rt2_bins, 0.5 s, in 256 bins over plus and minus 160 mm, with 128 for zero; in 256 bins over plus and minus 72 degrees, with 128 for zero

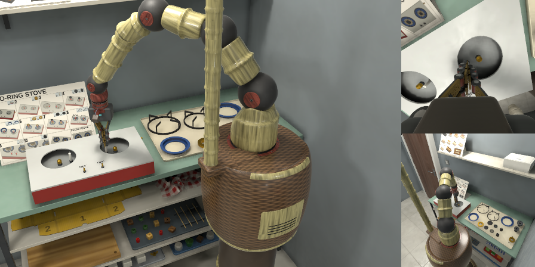R 514 436 108, 0 1 -100, -39 -92 -1, 0. Base. Camera -943 639 1079, 76 -34 -55, -40 -92 1

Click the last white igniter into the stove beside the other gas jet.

0 128 128 126 128 128 128 255 128 128 128
